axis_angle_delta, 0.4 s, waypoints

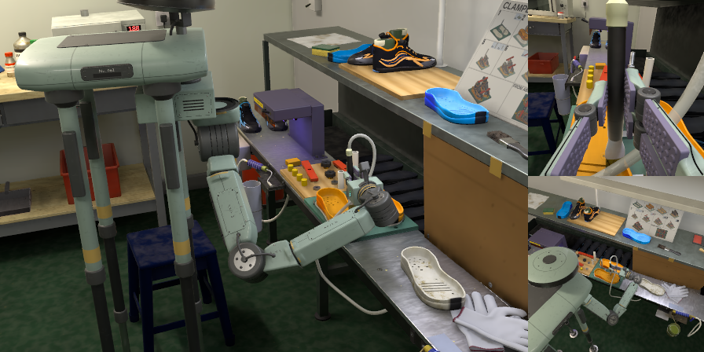R 597 -39 155, -7 100 -3, 100 7 6, 15. Base. Camera 203 -1673 859, 8 92 -38, 99 -11 -5

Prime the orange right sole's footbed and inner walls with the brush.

position: 1.6 -5.3 0.0; rotation: -0.12 0.00 0.99 5.9; gripper: 0.0
base: 0.0 0.1 0.0
